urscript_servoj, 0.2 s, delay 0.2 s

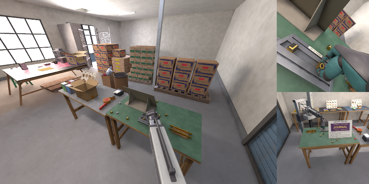R joints 13 85 40 -24 -57 44, 639 -184 36, -1 1 -100, 67 -74 -1, 5, tips 15 28 122, 16 64 122, 7 33 70, -8 29 64, -17 31 57. Torso joints 582. Base. Camera 41 146 786, 83 -23 -51, -27 -96 0
servoj([0.2204, 1.4846, 0.040, -0.4248, -0.9872, 0.7612])
rq_move(241)
set_thumb([0.015, 0.028, 0.122])
set_index([0.016, 0.064, 0.122])
set_middle([0.007, 0.033, 0.070])
set_ring([-0.008, 0.029, 0.064])
set_little([-0.017, 0.031, 0.057])
set_torso([0.582])
set_base([0.000, 0.000, 0.0000])

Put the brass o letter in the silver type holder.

servoj([0.2205, 1.4848, 0.040, -0.4256, -0.9869, 0.7616])
rq_move(234)
set_thumb([0.015, 0.026, 0.122])
set_index([0.015, 0.066, 0.123])
set_little([-0.017, 0.031, 0.058])
set_base([0.000, 0.000, -0.0002])
